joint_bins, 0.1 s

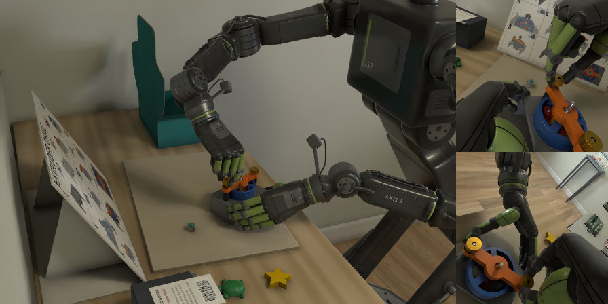R joints 79 11 -88 62 116 -73 -75, 480 40 914, -1 0 -100, -49 87 0, 6, tips 15 33 124, 15 62 125, 7 45 63, -10 42 56, -22 42 51. L joints -13 12 -23 120 -4 -38 79, 423 49 848, 41 -74 -54, -88 -48 0, 96, tips 16 15 121, 22 -111 120, 5 -111 124, -11 -103 122, -28 -104 103. Torso joints 444. Base. Camera 826 994 1529, -30 -83 -48, -95 32 5

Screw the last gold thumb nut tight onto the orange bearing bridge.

128 128 128 127 128 128 128 0 128 128 128 128 128 128 128 128 128 128 128 128 128 128 128 128 128 128 128 128 128 128 255 128 128 128 128 128 128 128 128 128 128 128 128 128 128 128 128 128 128 128
